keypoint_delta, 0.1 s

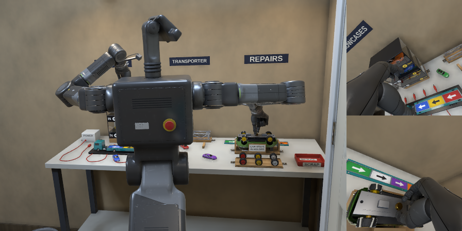R 416 556 1672, -1 100 -1, 52 1 85, 13, tips 15 27 125, 15 67 125, 6 44 74, -10 40 66, -22 39 60. L -257 303 1729, 0 100 0, -5 0 -100, 96, tips 15 12 123, 21 -106 124, 4 -106 125, -13 -107 122, -28 -104 102. Base. Camera 669, -1 26 97, 100 5 0

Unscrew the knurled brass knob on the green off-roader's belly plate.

R500499501493501515508500487t500500500i500499500m500500500r500500500l500500500 L500500500 B500500500
